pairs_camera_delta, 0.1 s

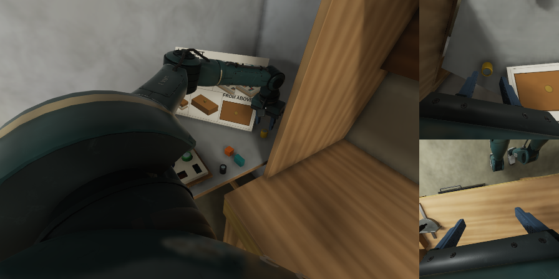R 361 325 99, 0 74 68, -54 -57 62, 110. L 221 -64 739, 12 62 77, -75 -45 48, 48. Base. Head 57 43. Camera 1376, 0 -73 -68

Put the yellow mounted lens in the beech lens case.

R: position x=+0 y=+0 z=+0 | L: position x=+5 y=-2 z=+1 rotation rx=+0.5 ry=-0.3 rz=-0.3 | base forward=+0 left=+0 turn_left=+0.0 | head pan=-0.1 tilt=+0.0
